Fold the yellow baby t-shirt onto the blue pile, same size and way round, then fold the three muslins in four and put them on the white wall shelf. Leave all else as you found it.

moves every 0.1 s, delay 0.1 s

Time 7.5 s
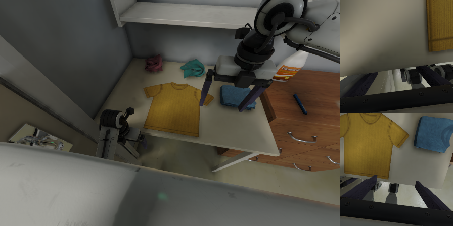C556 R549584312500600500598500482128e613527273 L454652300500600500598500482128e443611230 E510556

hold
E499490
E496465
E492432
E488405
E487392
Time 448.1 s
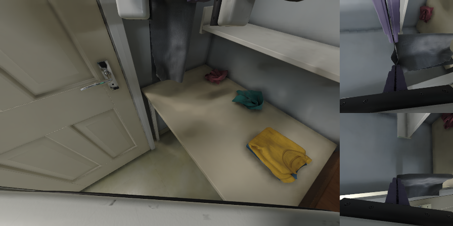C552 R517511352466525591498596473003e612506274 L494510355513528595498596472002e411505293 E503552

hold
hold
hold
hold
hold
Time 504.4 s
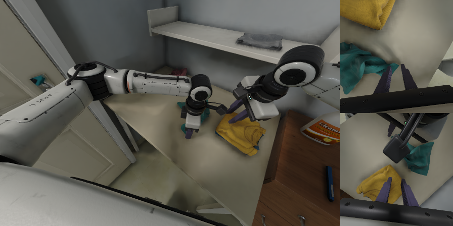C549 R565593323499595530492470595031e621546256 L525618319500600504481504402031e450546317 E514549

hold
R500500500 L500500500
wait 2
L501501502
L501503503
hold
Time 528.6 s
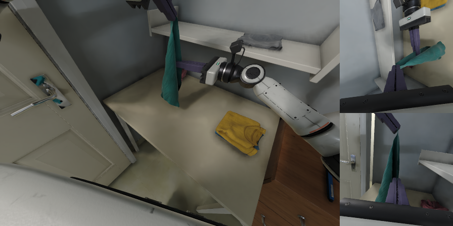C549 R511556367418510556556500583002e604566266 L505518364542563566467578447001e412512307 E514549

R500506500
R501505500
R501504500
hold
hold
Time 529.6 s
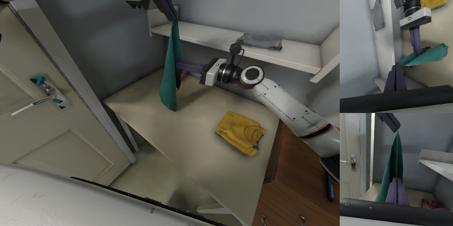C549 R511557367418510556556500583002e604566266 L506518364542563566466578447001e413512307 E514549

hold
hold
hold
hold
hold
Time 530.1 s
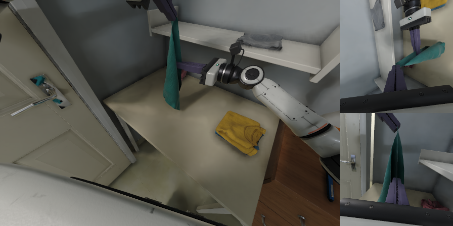C549 R511557367418510556556500583002e604566266 L506518364542563566466578447001e413512307 E514549

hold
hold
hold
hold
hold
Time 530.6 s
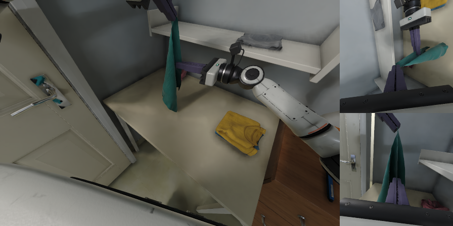C549 R511557367418510556556500583002e604566266 L506518364542563566466578447001e413512307 E514549

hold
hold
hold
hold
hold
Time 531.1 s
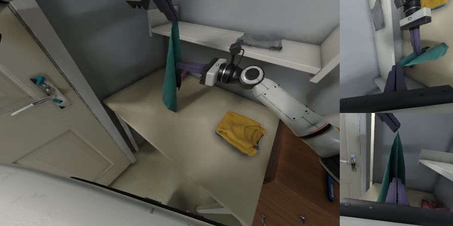C549 R511557367418510556556500583002e604566266 L506518364542563566466578447001e413512307 E514549

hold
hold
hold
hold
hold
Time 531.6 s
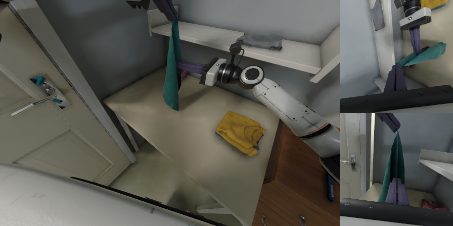C549 R511557367418510556556500583002e604566266 L506518364542563566466578447001e413512307 E514549

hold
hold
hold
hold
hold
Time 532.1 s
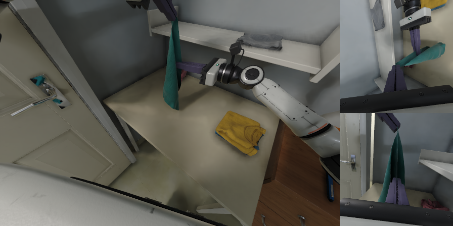C549 R511557367418510556556500583002e604566266 L506518364542563566466578447001e413512307 E514549

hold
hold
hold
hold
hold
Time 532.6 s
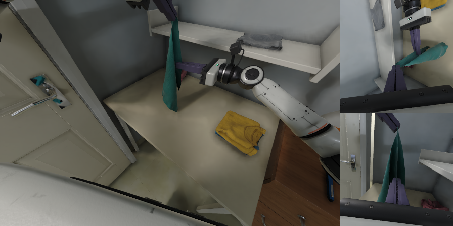C549 R511557367418510556556500583002e604566266 L506518364542563566466578447001e413512307 E514549

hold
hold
R501504500499501499500
hold
R500505500
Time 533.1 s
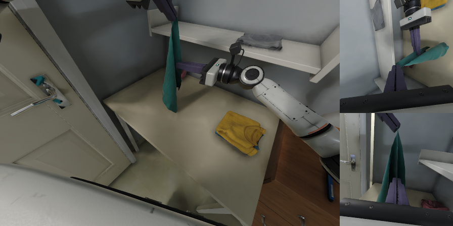C549 R511557367418510556557500582002e605566266 L506518364542563566466578447001e413512307 E514549

R500506500
R500507500
R501508500
R501509499
R500509499
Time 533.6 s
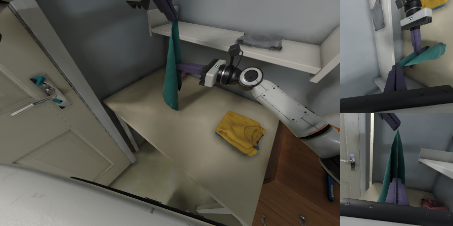C549 R511558367418510557557500582002e604567266 L506518364542563566466578447001e413512307 E514549

R500508500
R500508500
R501508500
R501508500
R500509500
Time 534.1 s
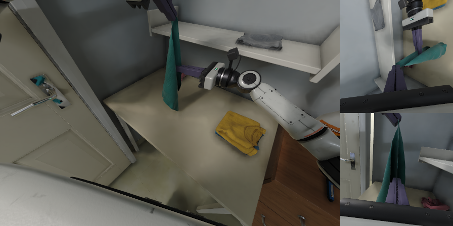C549 R511561367418510557557500582002e604569265 L506518364542563566466578447001e413512307 E514549

R500510500
hold
hold
hold
hold
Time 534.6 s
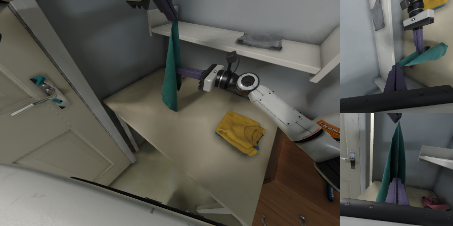C549 R511563367418510557557500582002e603570265 L506518364542563566466578447001e413512307 E514549

hold
hold
hold
hold
hold
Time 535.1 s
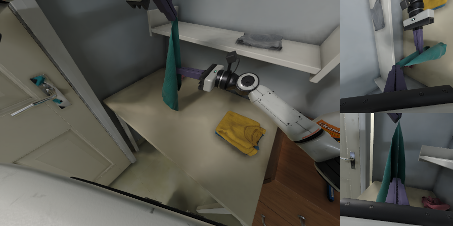C549 R511563367418510557557500582002e603570265 L506518364542563566466578447001e413512307 E514549

hold
hold
hold
R501505500
R501507500500499499500
R501509500
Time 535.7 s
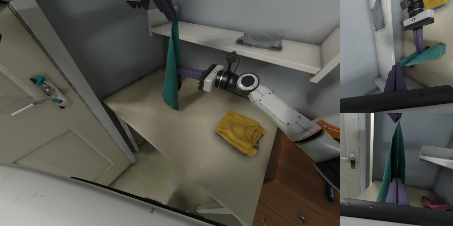C549 R511563367418510557557500582002e603570265 L506518364542563566466578447001e413512307 E514549

R501509500
R500509499
R500509499
R501510500
R501509500
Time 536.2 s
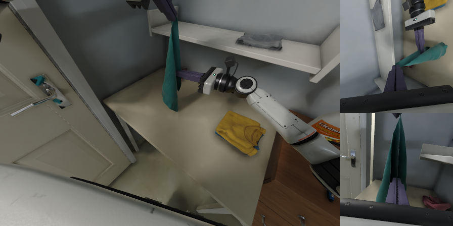C549 R511566366418510556556500583002e602572264 L506518364542563566466578447001e413512307 E514549

R500509500
R500509500
R501509500
R501509500
R501510499
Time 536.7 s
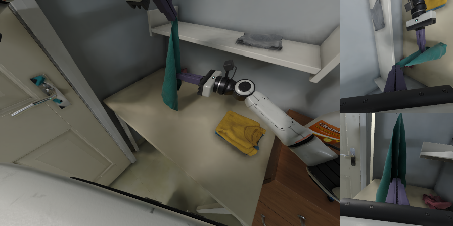C549 R511569367418510556556500583002e601574263 L506518364542563566466578447001e413512307 E514549

R500509499
R500509500
R500509500
R501509499
R501509500
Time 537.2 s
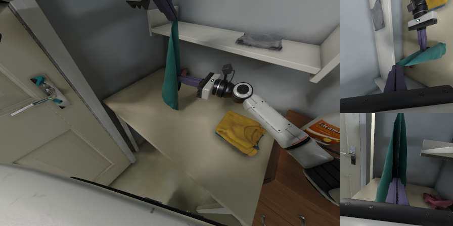C549 R511572367418510556556500583002e600576263 L506518364542563566466578447001e413512307 E514549

R501510500
R501510500
R501509500
R501509500
R500509500
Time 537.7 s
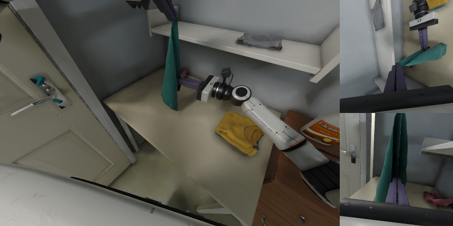C549 R511575367418510556556500583002e599578262 L506518364542563566466578447001e413512307 E514549

R500509500e501499500
R501509499e502499499
R501508499e500502499
hold
hold
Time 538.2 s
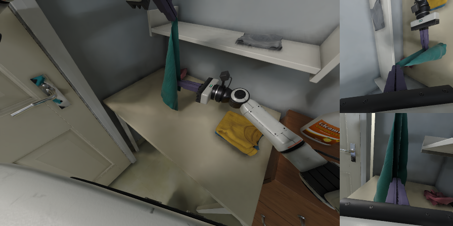C549 R511578366418510556556500583002e599579261 L506518364542563566466578447001e413512307 E514549

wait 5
R501504500
R501505500499500499500
R500507500
R500509500
R500510500
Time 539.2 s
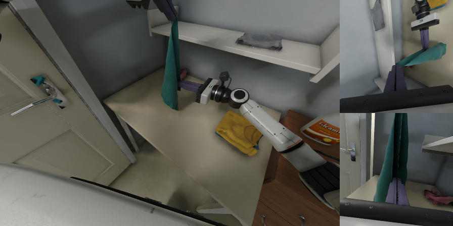C549 R511579367418511556556500583002e599579261 L506518364542563566466578447001e413512307 E514549

R501509500
R501509500
R500508500
R500508500
R501509499
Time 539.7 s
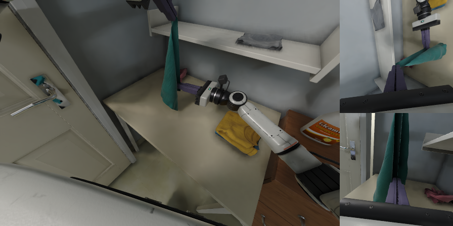C549 R511582367418511556556500583002e598581261 L506518364542563566466578447001e413512307 E514549

R501509499
R500509500
R500509500
R501508500
hold
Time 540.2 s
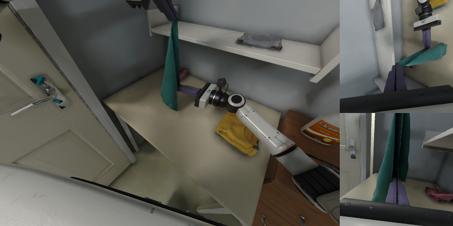C549 R511585367418511556556500583002e597583260 L506518364542563566466578447001e413512307 E514549

hold
hold
hold
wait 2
R500503500499500499490
hold
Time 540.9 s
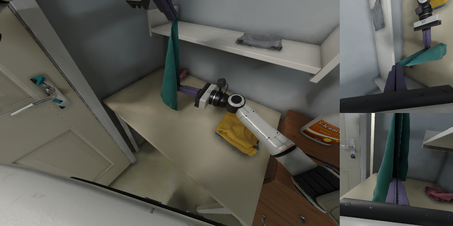C549 R511585367418511556556500583002e596583260 L506518364542563566466578447001e413512307 E514549

hold
hold
hold
hold
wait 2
R503499496499501496500 L500499500500500500500
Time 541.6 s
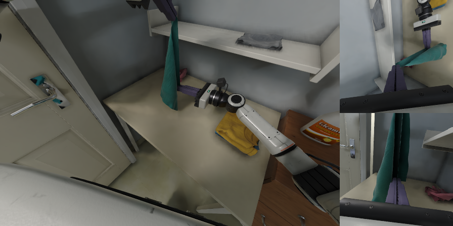C549 R511585367418511556556500583002e596583260 L506518364542563566466578447001e413512307 E514549

R505495494498501493500 L500500500499501500500
R507492493497501492500
R507490493497501492500 L500502500498500499500
R507489492498501492500 L499503499498501499500
R508488490498501492500 L499502499498501500500
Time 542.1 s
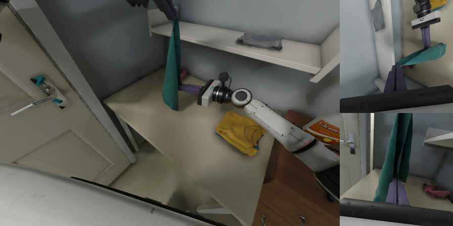C549 R513582364421522557558496581002e605573261 L506518364543564564466577446001e413512307 E514549

R509488488498501493500e519471499 L498501499497501500500
R511487487498501493500 L498500498497501499500
R512486485498500492500 L496500498497501499500
R513486483498500491500 L495500497496501499500
R514486481498501491500 L493500497496501499500
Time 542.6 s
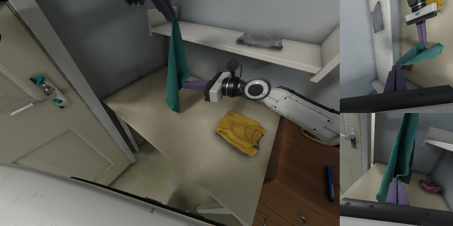C549 R519575357426535558559491580002e616558259 L504518363545566560466575443001e412512307 E514549

R515485480497501491500 L492500496496502499500
R515484479497501491500 L491500495496502499500
R515483478498501491500 L491500494496502500500
R514483478498501490500 L490500494496502500500
R512483479497501489500 L490500493496501499500
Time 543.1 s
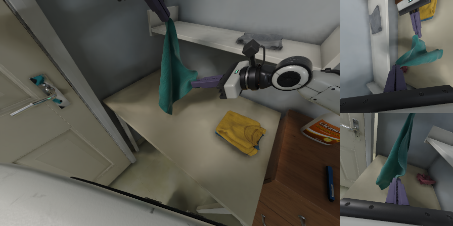C549 R527566345435550558559484579002e623545254 L500518361548570553465570438001e409513306 E514549

R509483480497501489500 L489500493495501499500
R508483481497502488500 L488501492495502499500
R506482482496502487500e497471504 L488504491495502499500
R504482482496502486500e493468507 L487507489494502499500
R502482482496502486500 L485509488494502499500
